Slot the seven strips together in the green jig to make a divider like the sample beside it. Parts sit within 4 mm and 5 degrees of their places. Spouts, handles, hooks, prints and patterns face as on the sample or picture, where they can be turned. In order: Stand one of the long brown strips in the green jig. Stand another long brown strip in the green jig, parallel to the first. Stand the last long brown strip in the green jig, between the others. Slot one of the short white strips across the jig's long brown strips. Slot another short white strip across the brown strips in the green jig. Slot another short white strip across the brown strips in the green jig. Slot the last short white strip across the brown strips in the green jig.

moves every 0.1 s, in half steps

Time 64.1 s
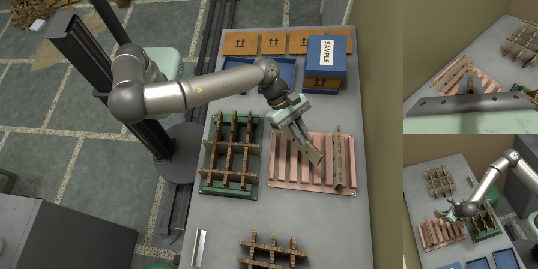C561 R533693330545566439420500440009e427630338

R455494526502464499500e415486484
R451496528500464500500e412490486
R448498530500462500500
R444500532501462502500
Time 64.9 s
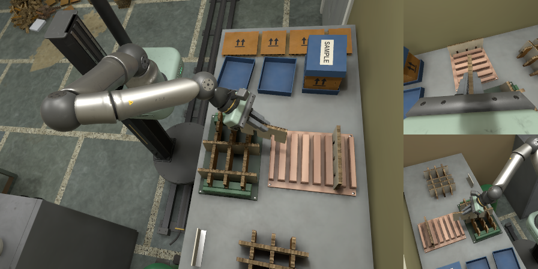C561 R506692345570566474465500406009e385626336

R421502539500466500500
R428502535500474500500
R439502531501482502500
R458506519
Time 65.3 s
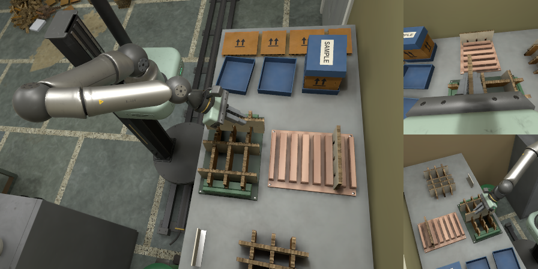C561 R491692353574566486482500402009e365624343

R476508510
R489506505
R496502500500500500500
hold
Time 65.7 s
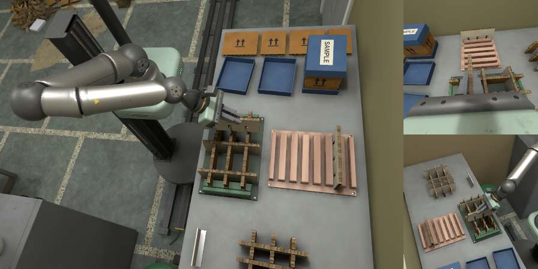C561 R489693354574566487482500402009e362624344

R502502499
hold
hold
R500508500
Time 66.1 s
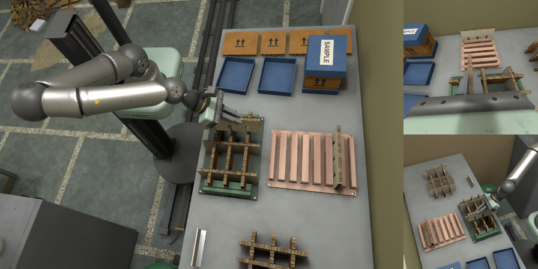C561 R489694354574566487482500402009e362624344

R500516500502498499500e499524484
R500522500
R500526500500500500500
R501532502
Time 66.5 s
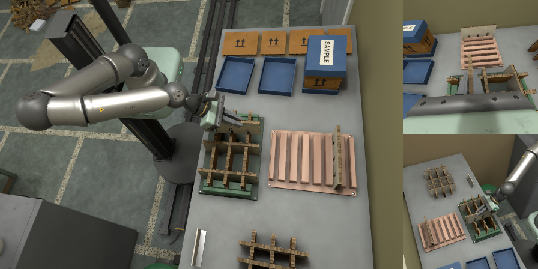C561 R489699354574566488483500401009e362630340

R500540500
R499548498
R499554498
R499554498
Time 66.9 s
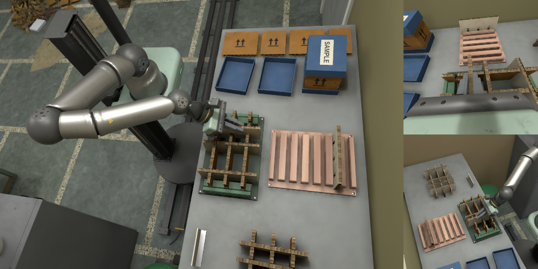C561 R489709354574566488483500401009e364639335

R500552500
R500542500e502554480
R499528498
R499516498
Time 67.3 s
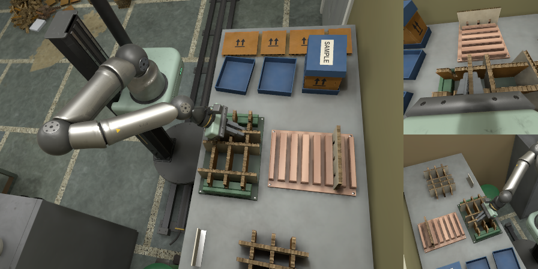C561 R489716354574566488483500401009e365649331

hold
hold
hold
R500500500500500500512
hold
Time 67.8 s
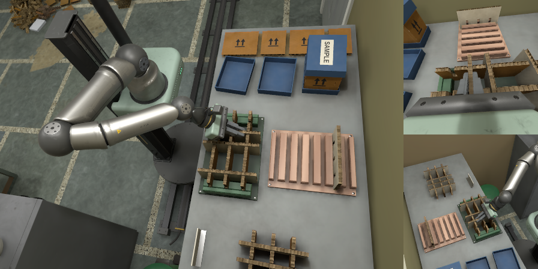C561 R489717354574566488483500401012e365650330

hold
hold
R499492498
R499478498
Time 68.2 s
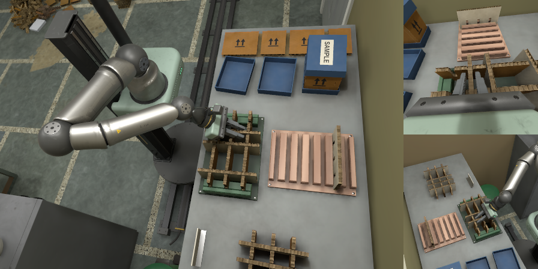C561 R489716354574566488483500401021e365649331

R508464498
R519456493
R542458481500506500500
R570466469501512502500e570478485
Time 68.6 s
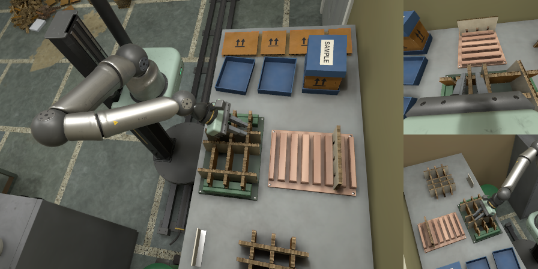C561 R493707351574566486481500402021e369640333

R590478459499518503500e594492477
R595486456500524504500e608496481
R593492457502530503500e614498486
R590496456502534503500e613500494
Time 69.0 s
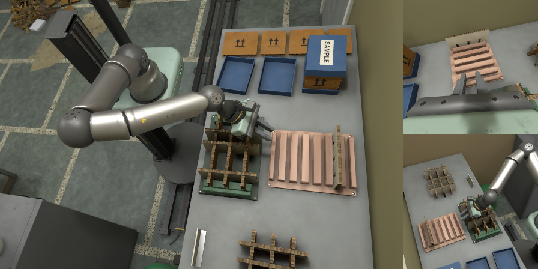C561 R514704342568569475464501407021e392638329

R583498459500536504500e610504500
R573500462501536506500e603504507
R562502467503538505500e596504511
R555502471502538503500e589506515
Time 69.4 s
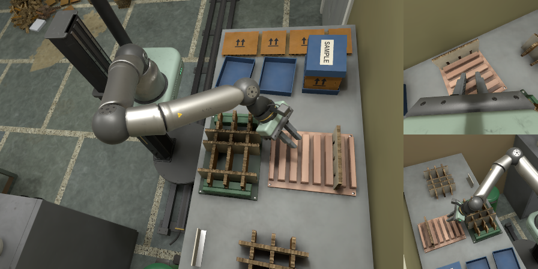C561 R531704334556572459440501420021e415639330

R549502472502538503500e584508519
R544502476502538503500e579508522
R540500478502536503500e573510523
R537500480502536503500e570512525
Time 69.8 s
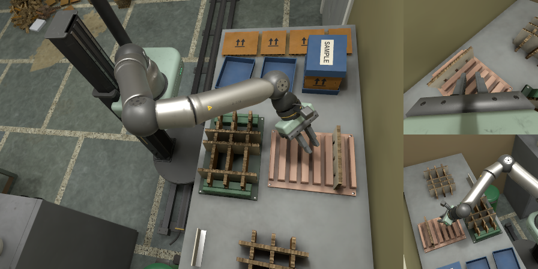C561 R541704328540574446420500440021e433641335

R532502480503536501500e568514526
R530502484503538501500e564516528
R528502485503538501500e565516533
R527502486503536501500e563520534
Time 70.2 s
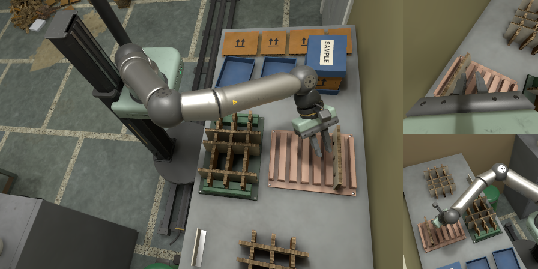C561 R548704324523576439406501466021e447644341

R524502485501536502500e561524535
R523504488503536501500
R521504489503536501500
R520508487503538501500
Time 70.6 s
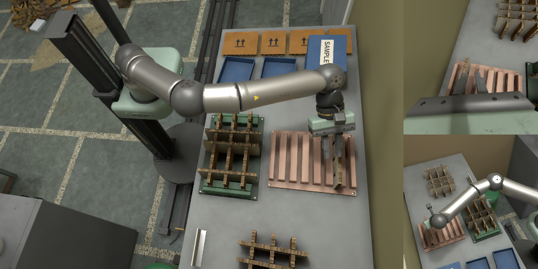C561 R553705321504578437400500493021e461650350

R526514489500534500500
R529526489500530500500
R523536491500522500500
R510548494500510500500
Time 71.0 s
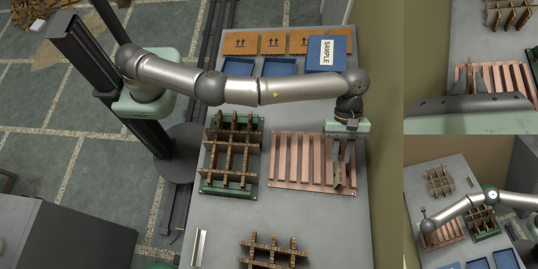C561 R558711319490578439401500516021e474659362

R502546496e504530500
R501536497e499524494
R502520499
R500508500
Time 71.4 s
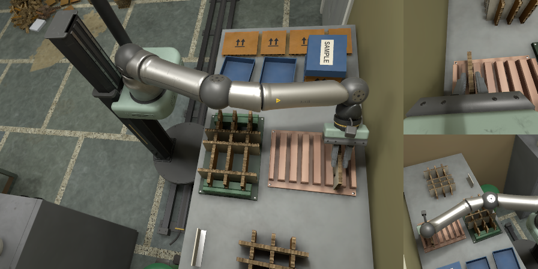C561 R559719319489578439401500517021e475664362

hold
hold
hold
R500498500500500500486
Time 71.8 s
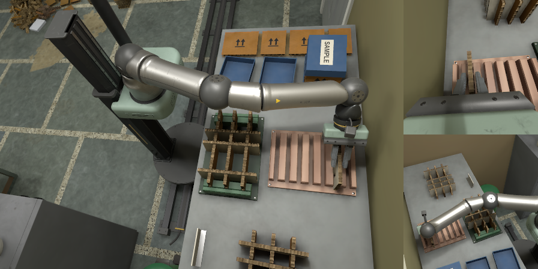C561 R559719319489578439401500517018e475664362

hold
hold
hold
R500492500
R500478500
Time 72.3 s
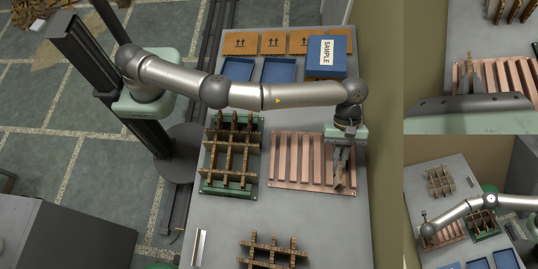C561 R559718319489578439401500517009e475664362

R497456502500498500500
R490432506500492500500
R483426510500482500500e455446462
R476444515500470500500e439446446
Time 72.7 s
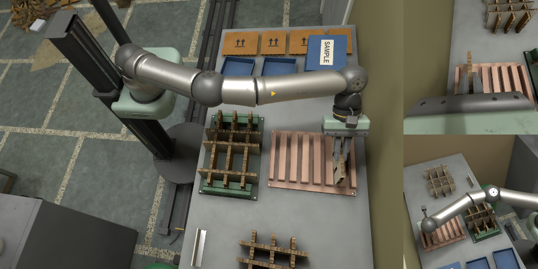C561 R557705320494578438400500510009e470655358

R471464518500464500500e428446444
R467472523500462500500e426450449
R466476525500462500500e428458455
R462482526501462502500e428464460
